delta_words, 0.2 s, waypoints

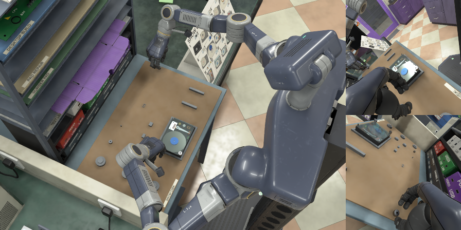R -21 1431 1052, 0 100 0, -52 0 -85, 24, tips 15 27 124, 23 66 125, 6 66 125, -10 40 66, -22 39 60. L -29 1375 572, 0 100 0, -58 0 -81, 24, tips 15 -27 124, 24 -66 125, 7 -66 125, -10 -40 66, -21 -39 60. Base. Camera 2359, 2 88 48, 100 -3 0

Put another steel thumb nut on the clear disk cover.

R down 4 close 1t500500500i500500500m500500500r500500500l500500500 Lt500501500i500500500m500499500r500500499l500500500 B500500500
